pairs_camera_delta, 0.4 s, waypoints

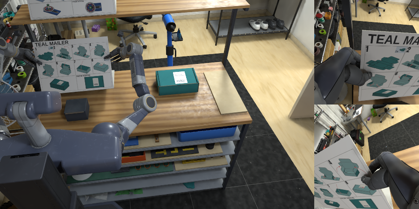R -296 -277 1425, -89 35 28, 10 -45 88, 0, tips 15 39 124, 17 52 125, 4 51 124, -13 49 121, -28 49 109. L -671 -242 1401, 69 53 50, 30 41 -86, 0, tips 15 -38 124, 22 -51 125, 3 -51 126, -12 -52 122, -27 -49 110. Base. Camera 1926, -2 -71 -71

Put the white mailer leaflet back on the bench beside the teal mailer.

R: position x=+1 y=-3 z=-3 rotation rx=-0.1 ry=+0.2 rz=+0.1 thumb thumb_x=+2 thumb_y=+23 thumb_z=-10 index index_x=+3 index_y=-16 index_z=-7 middle middle_x=+1 middle_y=-5 middle_z=-3 ring ring_x=+1 ring_y=-3 ring_z=-1 little little_x=+1 little_y=-1 little_z=+0 | L: position x=-1 y=-3 z=-3 rotation rx=+0.0 ry=-0.2 rz=-0.1 thumb thumb_x=+2 thumb_y=-23 thumb_z=-10 index index_x=-2 index_y=+12 index_z=-5 middle middle_x=+1 middle_y=+8 middle_z=-4 ring ring_x=+1 ring_y=+4 ring_z=-2 little little_x=+0 little_y=+0 little_z=+0 | base forward=+0 left=+0 turn_left=+0.0
